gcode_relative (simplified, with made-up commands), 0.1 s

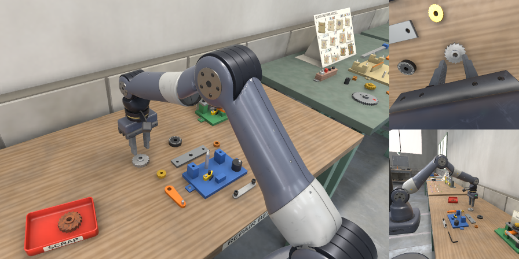R 639 75 61, 0 0 -100, -12 99 0, 37. Base. Camera 14 365 641, 63 -51 -59, -60 -80 5

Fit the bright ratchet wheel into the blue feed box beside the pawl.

G91 G1 X-0.1 Y0.6 Z-2.1
